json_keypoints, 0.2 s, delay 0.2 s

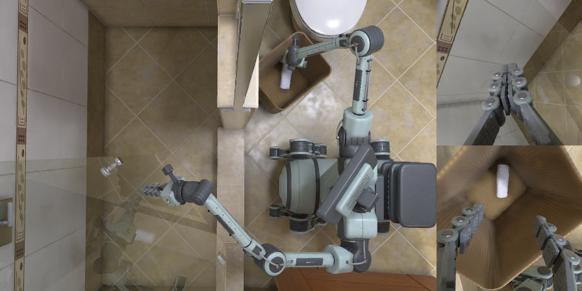R 242 -562 488, -14 -10 -99, -96 27 11, 72. L 800 -34 974, 80 3 -61, -43 -68 -59, 0. Camera 524 -162 2293, 3 -1 -100, -100 -1 -3
{"right": {"points": [258.6, -550.2, 605.9, 285.9, -574.3, 482.6, 197.7, -548.9, 492.7]}, "left": {"points": [704.3, -37.3, 1047.1, 795.4, -40.5, 968.5, 803.9, -26.9, 980.4]}}

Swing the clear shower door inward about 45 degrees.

{"right": {"points": [258.6, -550.2, 606.0, 285.8, -574.3, 482.7, 197.6, -548.9, 492.8]}, "left": {"points": [724.0, -25.5, 1044.6, 817.1, -24.3, 968.2, 824.9, -10.5, 980.5]}}
